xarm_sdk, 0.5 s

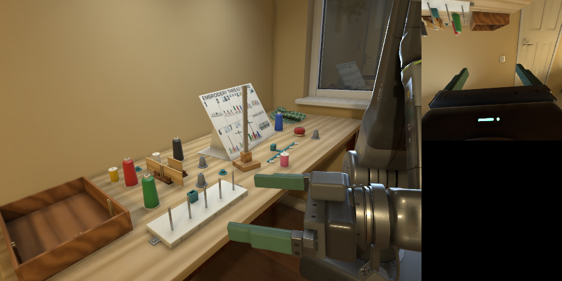R 138 366 222, 94 33 -10, -33 94 -4, 110. Base. Camera -32 606 419, 67 -66 -33, -72 -69 -7
arm.set_servo_cartesian([138.2, 365.8, 222.0, -158.6, 83.7, -139.4])
arm.set_gripper_position(850)
base.move(0.0, 0.0, 0.0)

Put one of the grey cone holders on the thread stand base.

arm.set_servo_cartesian([196.7, 340.6, 256.9, -232.8, 69.6, -216.6])
arm.set_gripper_position(366)
base.move(0.2, -0.1, 0.0)
